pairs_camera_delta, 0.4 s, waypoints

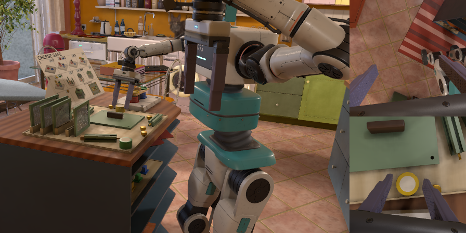R -262 -55 1550, -22 98 2, -87 -20 45, 63. L 59 -46 729, -5 95 32, -35 -32 88, 128. Base. Camera 1356, 5 -95 -32

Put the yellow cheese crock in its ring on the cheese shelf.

R: position x=+0 y=+8 z=+3 rotation rx=+0.0 ry=+0.0 rz=+0.1 grip=-26 | L: position x=+0 y=+0 z=+0 | base forward=+0 left=+0 turn_left=+0.0
